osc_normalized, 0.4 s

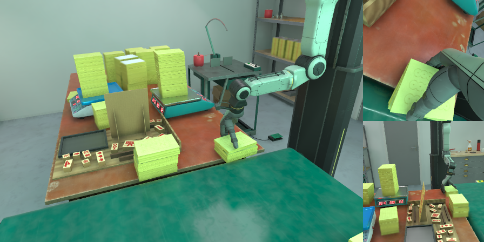R 398 -107 829, 15 37 -92, -33 -86 -40, 115, tips 19 -13 147, 27 125 149, 5 126 150, -16 127 145. Base. Camera 1106 619 1439, -47 -76 -44, -84 55 -4

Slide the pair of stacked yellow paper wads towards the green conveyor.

[-0.004, 0.008, 0.035, 0.000, 0.003, -0.039, -1.00, 0.000, 0.000, 0.000, 0.000, 0.000, 0.000, 0.000, 0.000, 0.000, 0.000, 0.000, 0.000, 0.000, 0.000, 0.000]
